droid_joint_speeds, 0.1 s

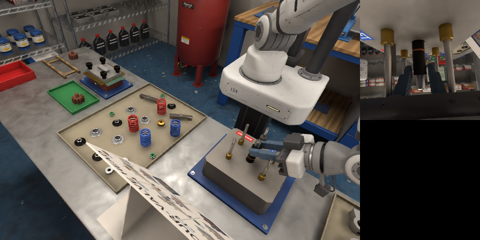R joints -44 44 111 -38 78 -18, 413 154 140, -1 -86 -50, 100 -1 -1, 27. Torso joints 544. Base. Camera 841 207 570, -59 -44 -68, -64 77 6

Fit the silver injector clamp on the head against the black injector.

[0.05, -0.39, 0.06, 0.07, 0.15, -0.15, 0.72, 0.000, 0.000, 0.000, 0.00]
